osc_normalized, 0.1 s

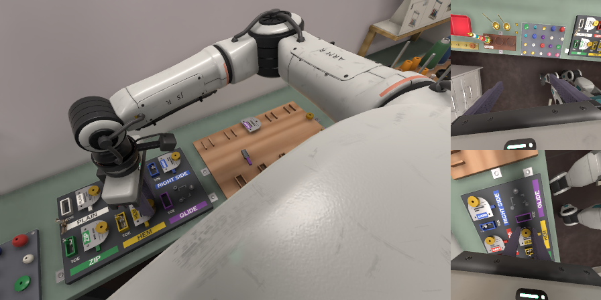R 404 -60 35, 0 1 -100, -82 57 0, 29. L 357 421 304, 0 0 -100, 0 -100 0, 128. Base. Head -42 52. Camera 126 -50 511, 46 -41 -79, -67 -74 0

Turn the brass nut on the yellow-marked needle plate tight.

[0.000, 0.000, 0.000, 0.001, 0.000, 0.033, 0.62, 0.000, 0.000, 0.000, 0.000, 0.000, 0.000, -1.00, 0.000, 0.000, 0.000, 0.000, 0.000]
